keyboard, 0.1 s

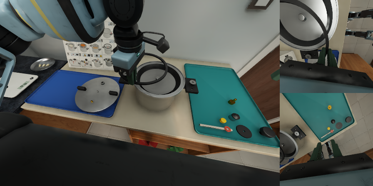R 350 153 159, 1 100 1, 86 0 -51, 32. L -28 245 242, -1 100 0, -39 -1 -92, 8. Base. Camera 422, 0 80 60, 100 0 0

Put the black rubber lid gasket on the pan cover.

L> d11 f1 s5 e4 x8
